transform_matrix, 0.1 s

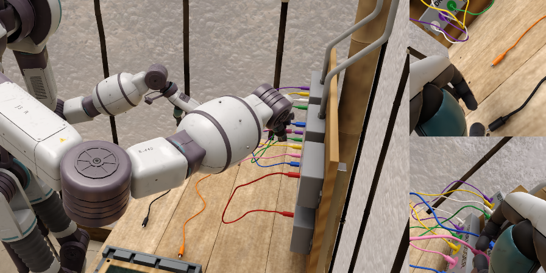R 788 -17 264, 33 25 -91, 23 91 33, 0, tips 23 44 133, 27 70 136, 9 55 78. L 501 361 47, 12 18 -98, -95 30 -6, 12, tips 24 -36 133, 26 -81 135, 9 -55 93. Base. Camera 571 -1038 872, -1 85 -52, 100 2 0
right matrix: -0.914 0.233 0.333 0.788 0.323 0.913 0.248 -0.017 -0.246 0.334 -0.910 0.264; gripper: 0.000; thumb: 0.023 0.044 0.133; index: 0.027 0.070 0.136; middle: 0.009 0.055 0.078
left matrix: -0.282 -0.952 0.118 0.501 -0.936 0.300 0.182 0.361 -0.208 -0.059 -0.976 0.047; gripper: 0.012; thumb: 0.024 -0.036 0.133; index: 0.026 -0.081 0.135; middle: 0.009 -0.055 0.093
base: 0.000 0.000 0.000

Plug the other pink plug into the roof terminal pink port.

right matrix: -0.913 0.225 0.340 0.800 0.320 0.913 0.255 -0.020 -0.253 0.342 -0.905 0.264; thumb: 0.026 0.056 0.127; index: 0.029 0.059 0.129; middle: 0.009 0.055 0.079
left matrix: -0.282 -0.952 0.120 0.501 -0.937 0.300 0.181 0.361 -0.208 -0.061 -0.976 0.048
